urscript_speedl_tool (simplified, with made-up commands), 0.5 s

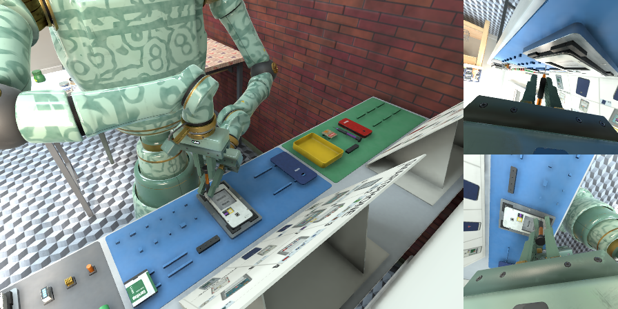R -65 424 442, 3 100 2, -93 2 37, 17. L -69 490 440, -34 46 -82, 92 -1 -39, 17. Base. Camera 542, -1 64 76, 100 1 0

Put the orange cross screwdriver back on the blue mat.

right: speedl(in_tool([0.000, 0.000, 0.000, 0.00, 0.00, 0.00]), a=5)
right: rq_move(255)
left: speedl(in_tool([-0.003, 0.001, 0.008, 0.00, -0.01, -0.01]), a=5)
left: rq_move(218)
set_base([0.000, 0.000, 0.000])
